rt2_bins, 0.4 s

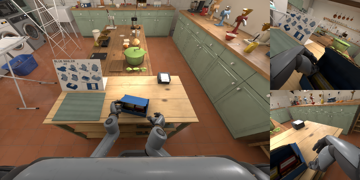R 375 -128 879, 56 36 -74, 41 -90 -13, 40, tips 17 19 123, 26 75 125, 6 75 124, -13 40 67. L 494 102 870, 65 -57 -51, -66 -75 0, 1, tips 17 -38 124, 24 -57 126, 6 -54 125, -14 -43 57. Head -1 52. Camera 125 -1 1502, 62 -1 -78, -1 -100 0

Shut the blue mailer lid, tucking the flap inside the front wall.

0 140 112 156 117 151 161 150 128 128 128 128 128 128 128 128 128 128 128 128 128 128 128 128 128 128 255 128 128 128 128 129 128 128 128 128 128 128 128 128 128
